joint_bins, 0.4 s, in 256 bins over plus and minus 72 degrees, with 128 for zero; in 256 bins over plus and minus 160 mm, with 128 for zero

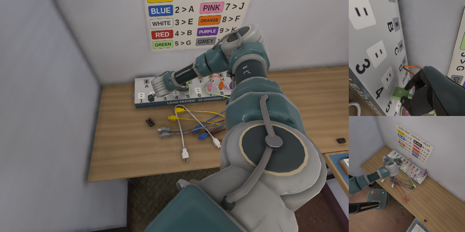R joints 74 60 -117 90 30 -86 77, 458 -493 77, -41 -59 -70, 80 -59 3, 2, tips 14 36 122, 15 61 126, 7 45 62, -10 43 56, -22 42 50. Torso joints 786. Base. Head -45 57. Camera 98 -50 694, 38 -38 -84, -71 -71 0

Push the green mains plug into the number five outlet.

128 129 128 130 127 127 130 0 128 128 128 128 128 128 128 128 128 128 128 128 128 128 128 128 128 128 128 128 128
